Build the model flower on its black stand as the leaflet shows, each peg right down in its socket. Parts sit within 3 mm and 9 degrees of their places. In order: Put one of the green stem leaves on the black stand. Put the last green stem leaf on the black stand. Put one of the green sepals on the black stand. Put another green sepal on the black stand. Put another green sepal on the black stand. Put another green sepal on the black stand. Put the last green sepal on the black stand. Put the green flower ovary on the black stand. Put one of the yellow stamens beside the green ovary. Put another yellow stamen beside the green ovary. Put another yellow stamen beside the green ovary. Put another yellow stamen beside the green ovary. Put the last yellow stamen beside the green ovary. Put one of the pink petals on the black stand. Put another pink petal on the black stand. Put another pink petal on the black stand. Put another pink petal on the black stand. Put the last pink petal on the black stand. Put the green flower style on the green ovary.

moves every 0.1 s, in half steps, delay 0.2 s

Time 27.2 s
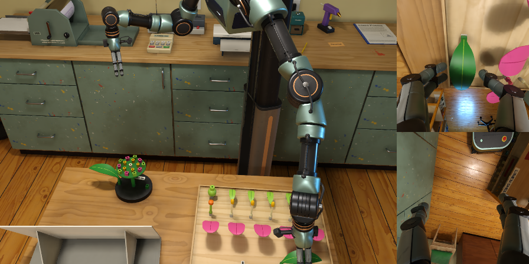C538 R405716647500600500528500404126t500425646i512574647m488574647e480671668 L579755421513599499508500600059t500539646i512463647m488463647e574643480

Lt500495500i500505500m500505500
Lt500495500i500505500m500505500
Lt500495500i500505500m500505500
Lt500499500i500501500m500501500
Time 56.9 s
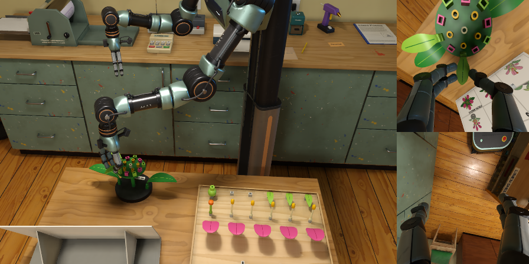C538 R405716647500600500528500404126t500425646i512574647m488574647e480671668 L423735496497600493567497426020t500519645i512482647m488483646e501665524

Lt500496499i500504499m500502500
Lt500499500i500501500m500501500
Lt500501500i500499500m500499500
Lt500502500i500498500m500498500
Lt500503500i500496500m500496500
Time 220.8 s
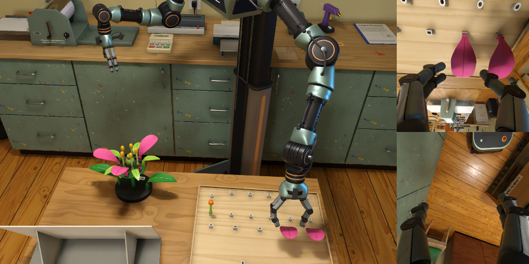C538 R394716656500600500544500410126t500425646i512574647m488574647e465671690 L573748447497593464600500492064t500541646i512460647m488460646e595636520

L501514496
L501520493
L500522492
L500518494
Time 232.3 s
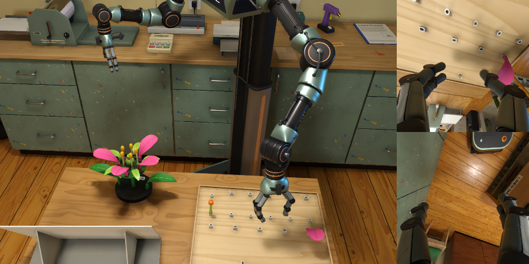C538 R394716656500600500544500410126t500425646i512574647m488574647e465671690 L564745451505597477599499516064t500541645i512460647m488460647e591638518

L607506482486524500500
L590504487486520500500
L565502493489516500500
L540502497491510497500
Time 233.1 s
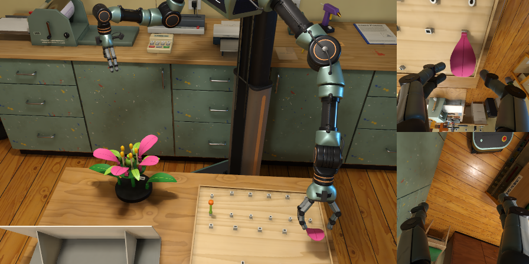C538 R394716656500600500544500410126t500425646i512574647m488574647e465671689 L595748445497593464600500492064t500541645i512460647m488460647e596636521

hold
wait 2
L500496506
hold
hold
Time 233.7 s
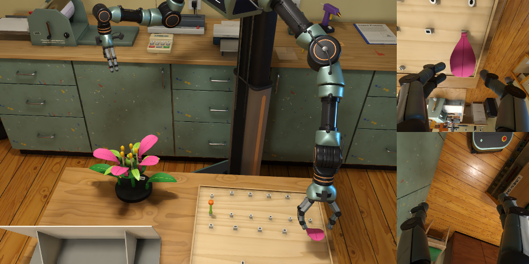C538 R394716656500600500544500410126t500425646i512574647m488574647e465671689 L595748445497593464600500492064t500541645i512460647m488460647e597636521

hold
L501506499
L501516496
L500522494
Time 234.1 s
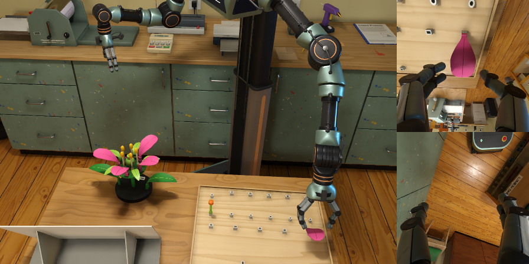C538 R394716656500600500544500410126t500425646i512574647m488574647e465671689 L595748445497593464600500492064t500541645i512460647m488460647e597636521

L500522494
L500516497
L500510500
hold
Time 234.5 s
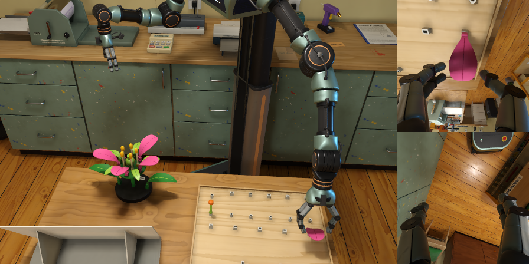C538 R394716655500600500544500410126t500425646i512574647m488574647e465671689 L595753443497593464600500492064t500541645i512460647m488460647e590644522

hold
hold
hold
Lt500495500i500505500m500505500
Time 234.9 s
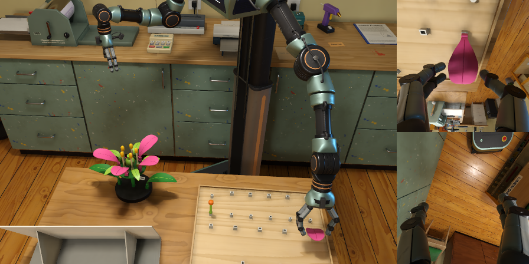C538 R394716656500600500544500410126t500425646i512574647m488574647e465671690 L595754443497593464600500492064t500541645i512460647m488460647e589645522

hold
Lt500495500i500505500m500505500
Lt500495500i500505500m500505500
Lt500495500i500505500m500505500
Lt500497500i500502500m500502500
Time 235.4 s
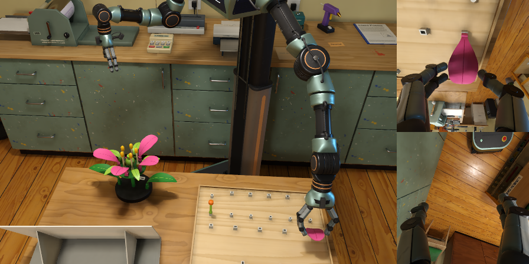C538 R394716656500600500544500410126t500425646i512574647m488574647e465671690 L595754443497593464600500492054t500536646i512465647m488465647e589645522

Lt500495499i500504499m500503499
hold
Lt500493499i500506499m500504499
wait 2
L501480501t500494499
L497464503500502500500
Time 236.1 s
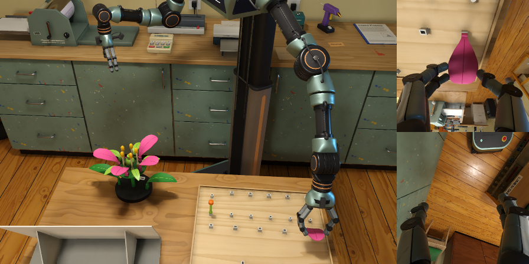C538 R394716656500600500544500410126t500425646i512574647m488574647e465671690 L595754443497593464600500492051t500534646i512466646m488467646e589645522

L482460510504512499500
L458470520508524497500
L423478528513546493500
L394484537514564488500
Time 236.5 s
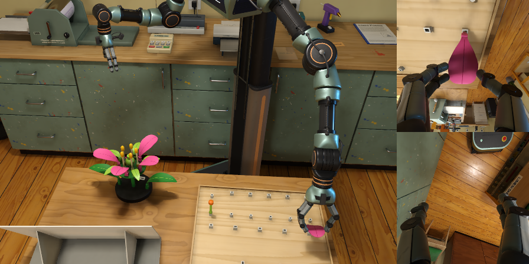C538 R394716655500600500544500410126t500425646i512574647m488574647e465671690 L593749444497594465599499489051t500534646i512466647m488467646e595638521

L379482544513572490500
L378478551511574491500
L378474554508576494500
L379472555506576494500
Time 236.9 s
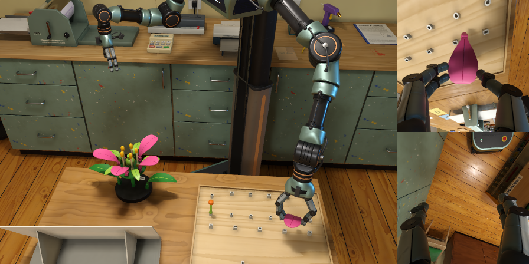C538 R394716656500600500544500410126t500425646i512574647m488574647e465671689 L573745451491597476586495450051t500534646i512466646m488467646e596632518

L379470555503576497500
L381468557501574499500
L389468557499570501500
L405472552499562504500
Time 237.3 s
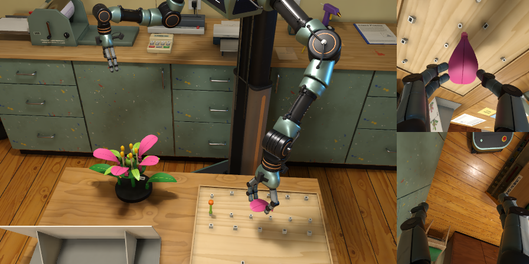C538 R394716656500600500544500410126t500425646i512574647m488574647e465671690 L547740462486598487547495412051t500534646i512466647m488467646e594629515

L430478541499546504500
L457484525497528503500
L480490512499514501500
hold
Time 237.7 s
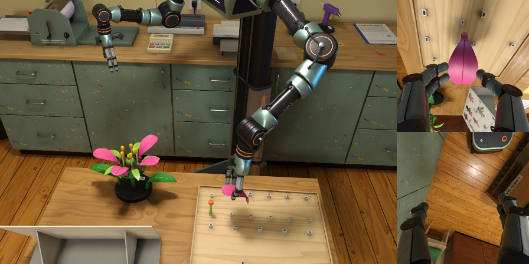C538 R394716656500600500544500410126t500425646i512574647m488574647e465671690 L527735472480598494505494400051t500534646i512466647m488467646e591632515

hold
hold
B500500499
B498504492
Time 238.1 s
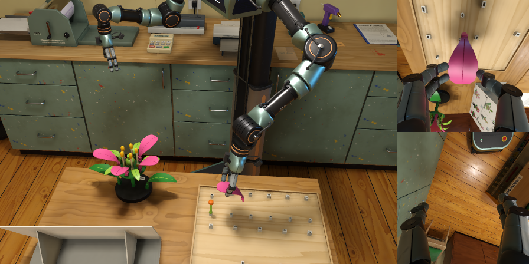C538 R394716656500600500544500410126t500425646i512574647m488574647e465671690 L524734473479598494498494400051t500534646i512466646m488467646e591633515

B494512479
B490521464
L507500498 B486529451
B484535440
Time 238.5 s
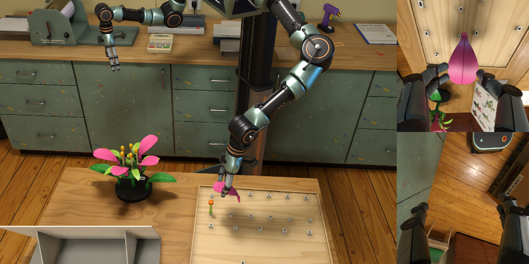C538 R397716660501600500541500409126t500425646i512574647m488574647e468671690 L520733472479598495494494400051t500534646i512466647m488467646e590633512

B482539432
B481542427
B481543426
B481543425
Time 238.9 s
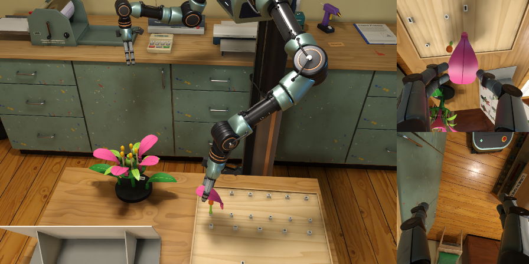C538 R418716673500600500524500403126t500425646i512574647m488574647e490671691 L504734467478598499477494403051t500534646i512466647m488467646e580633495

B482539431
B485534441
B487528451
B490520464
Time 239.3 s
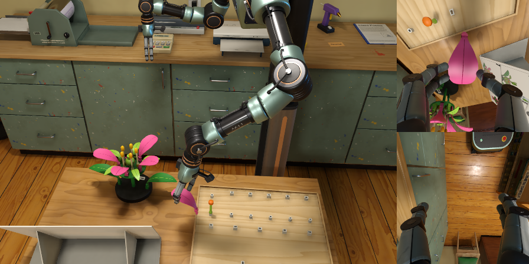C538 R444715685500600500501500400126t500425646i512574647m488574647e522671686 L482734465479598504455494411051t500534646i512466646m488467646e560633474

B495510481
hold
hold
hold
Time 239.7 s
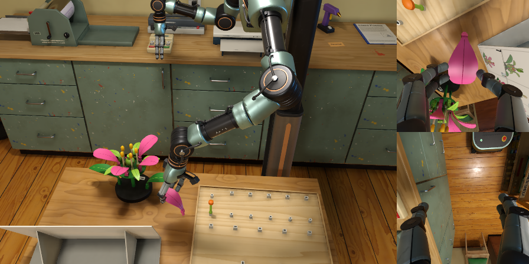C538 R453715688500600500494500400126t500425646i512574647m488574647e531671683 L475734465479598506449494414051t500534646i512466646m488467646e554633469

hold
hold
hold
hold
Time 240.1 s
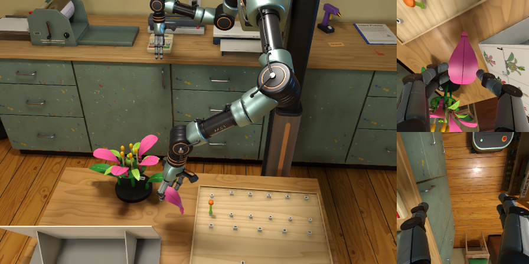C538 R452716689500600500494500400126t500425646i512574647m488574647e531671683 L475734466479598505449494414051t500534646i512466647m488467646e554633469

hold
hold
hold
L493490510500504500500
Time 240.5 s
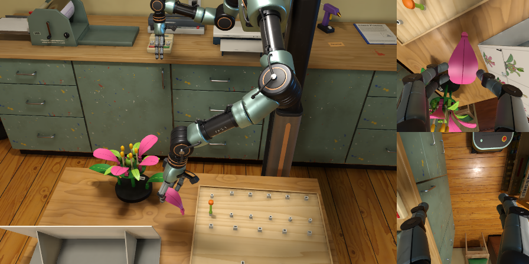C538 R453716688500600500494500400126t500425646i512574647m488574647e531671683 L475734466479598505449494414051t500534646i512466647m488467646e554633469

L483478520500510500500
L467460537501518501500
L448444553503526500500
L436434569503532500500
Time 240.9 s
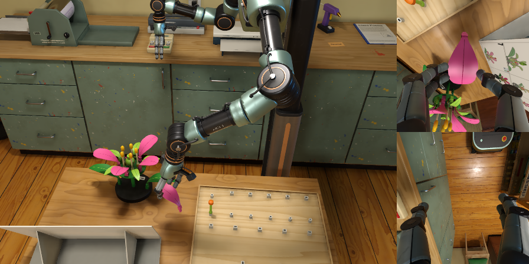C538 R453716688500600500494500400126t500425646i512574647m488574647e531671683 L473731468480598506445494417051t500534646i512466646m488467646e553633469

L429428579503536503500
L430432583504538507500
L430432586504536510500
L433432589504534510500
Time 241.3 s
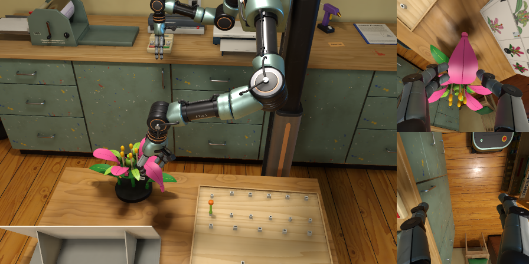C538 R452716689500600500494500400126t500425646i512574647m488574647e531671683 L457716485480597515425495434051t500534646i512466647m488467646e546639472

L436432591504530510500
L439440597509524508500
L442454600513518507500
L443472604516512507500
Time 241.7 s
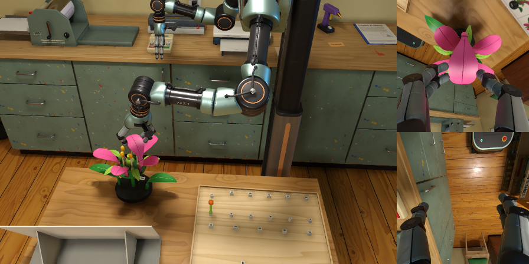C538 R453716689500600500494500400126t500425646i512574647m488574647e531671683 L443703504478595523413492452051t500534646i512466646m488467646e535652482

L445490603518510504500
L457520578517508500500
L468548556513506498500
L485574524508502497500
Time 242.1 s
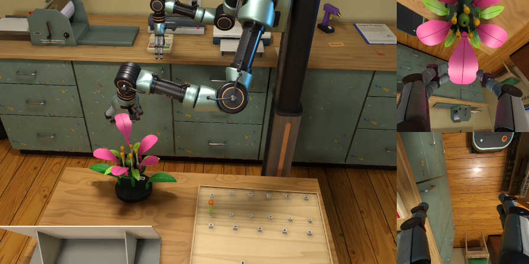C538 R453716689500600500494500400126t500425646i512574647m488574647e531671683 L431701524478591536409495458051t500534646i512466646m488467646e522663500

L499586501504498496500
L504572493
L504544496
L503520497
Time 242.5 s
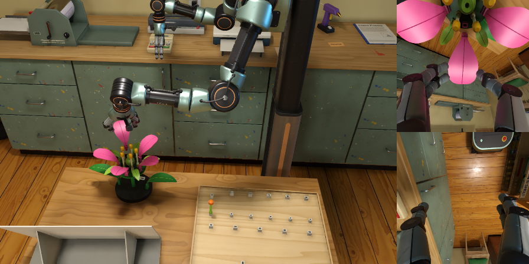C538 R453716689500600500494500400126t500425646i512574647m488574647e531671683 L429716527481590540409499459051t500534646i512466647m488467646e520666507

hold
hold
hold
hold
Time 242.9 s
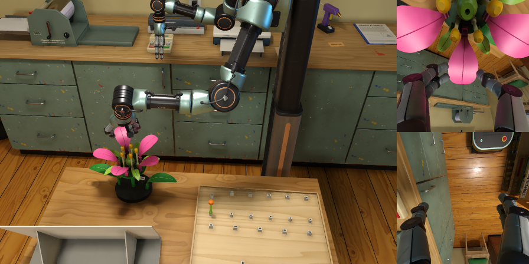C538 R453716689500600500494500400126t500425646i512574647m488574647e531671683 L429720527481590540409499458051t500534646i512466646m488467646e520666508

hold
hold
L501498499
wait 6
L503500500499500499500
L501502501
L500506503497498500500
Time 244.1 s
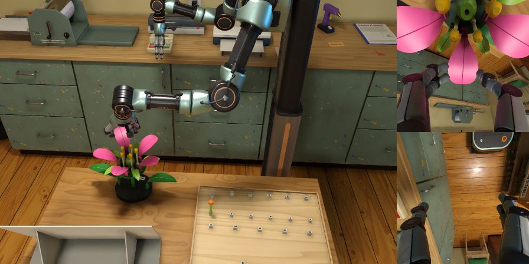C538 R453716689500600500494500400126t500425646i512574647m488574647e531671683 L429720527481590540409499458051t500534646i512466646m488467646e520666508

L501508501497498500500
L504508501
L503506500
L503508500
